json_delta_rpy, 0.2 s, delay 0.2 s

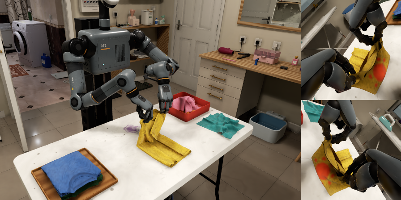R 540 -119 168, -6 -3 -100, 86 51 -7, 0, tips 18 41 121, 24 58 124, 6 56 123, -14 42 56. L 540 12 172, -7 3 -100, -89 45 7, 0, tips 18 -42 121, 25 -58 124, 6 -56 123, -14 -43 56. Base. Camera 1250 -775 735, -64 63 -43, 69 73 4

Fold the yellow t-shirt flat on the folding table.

{"right": {"position": {"x": 0.1, "y": 0.0, "z": 0.4}}, "left": {"position": {"x": 0.3, "y": 0.0, "z": 0.5}}}
